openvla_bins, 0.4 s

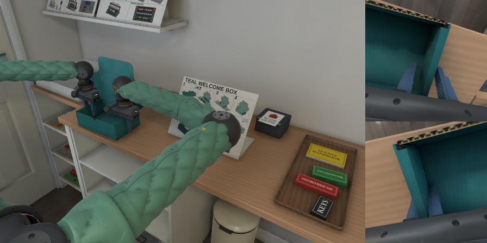R -244 35 1205, 0 86 51, -85 -27 45, 9. L -442 -45 1295, -2 86 52, -86 -28 43, 35. Base. Camera 661, 1 -86 -51

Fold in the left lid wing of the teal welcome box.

128 128 128 128 128 128 10 124 79 104 131 144 126 81 128 128 128
